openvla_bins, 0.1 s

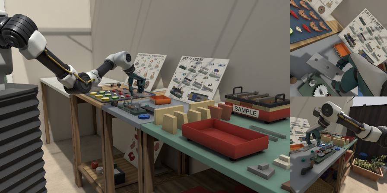R -51 -23 1590, 1 98 20, 69 -15 71, 39, tips 15 19 124, 24 73 125, 7 73 125, -10 41 57, -21 41 52. Base. Camera 386, -1 -98 -20

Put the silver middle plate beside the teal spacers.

131 137 137 128 117 126 64 128 128 128 128 128 128 128 128 128 128 128 128 128 128 128 128 128 128
